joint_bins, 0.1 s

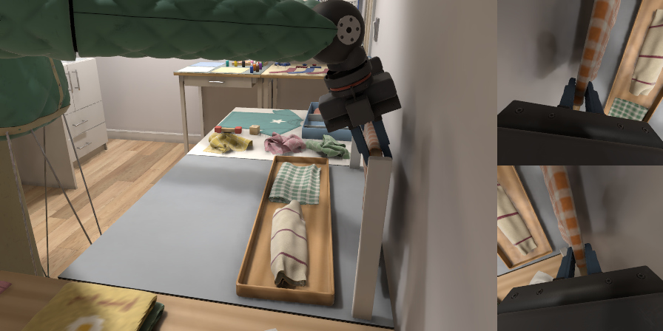R joints 96 50 -100 76 -93 62 -57, 1009 -443 264, 40 6 -91, 91 -10 40, 19. L joints 92 -4 -95 49 -100 67 -41, 1031 -244 263, 39 -15 -91, -91 10 -40, 18. Torso joints 719. Base. Camera 876 -1063 494, -11 92 -38, 99 12 -1

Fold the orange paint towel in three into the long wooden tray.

128 128 128 129 128 128 129 30 128 128 128 129 128 128 128 31 128 128 128 128
